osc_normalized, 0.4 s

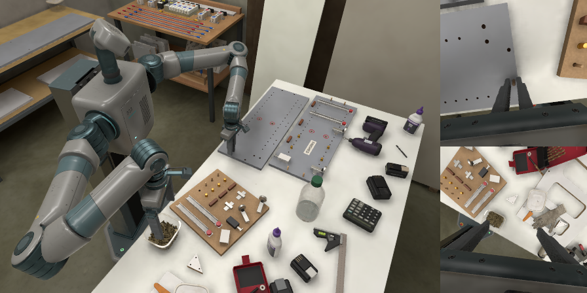R 425 -398 1165, 0 0 -100, 18 -98 0, 122. L 454 218 837, 0 0 -100, -24 -97 0, 16. Base. Camera 750 -828 1971, -23 67 -71, 95 30 -2

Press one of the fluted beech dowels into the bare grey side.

[0.000, 0.000, 0.000, 0.000, 0.000, 0.000, -0.90, -0.002, 0.000, 0.165, 0.000, 0.000, 0.000, 0.75, 0.000, 0.000, 0.000]
